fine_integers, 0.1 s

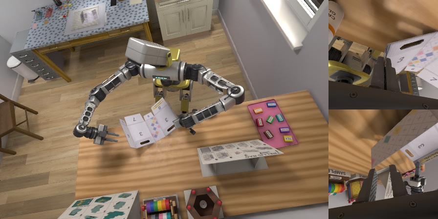R 539 -199 195, -12 69 -72, -99 -7 11, 24. L 331 143 98, -33 -39 -86, 63 -77 10, 1. Base. Camera 747 310 1178, -40 -23 -89, -21 96 -16
53863,-19944,19460,-18347,17888,8501,2399,33080,14273,9757,26453,9074,-6625,107,0,0,0

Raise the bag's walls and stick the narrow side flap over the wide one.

53051,-22037,17845,-14500,20556,11528,2399,36796,13658,9758,27041,7829,-6780,483,-1,-2,-1
